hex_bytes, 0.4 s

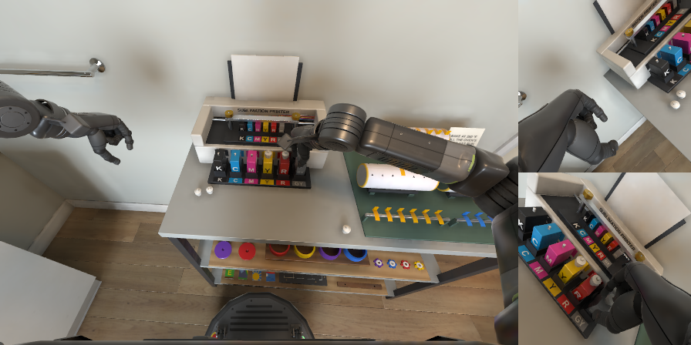R 112 440 403, 1 100 3, -26 -2 96, 13, tips 15 27 125, 15 66 125, 6 44 70, -10 41 64, -21 39 58. L -340 373 362, 1 100 0, -27 1 -96, 21, tips 15 -22 124, 15 -72 126, 7 -44 74, -10 -40 66, -21 -39 59. Base. Head 0 50. Camera 565, 0 78 62, 100 0 0

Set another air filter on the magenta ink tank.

6663F290080880A54ACFE8008008008008008008017FF8208008008008027FE81D8058037FD800800800C8F800800800800800800800800800800800800800800800800800800800800
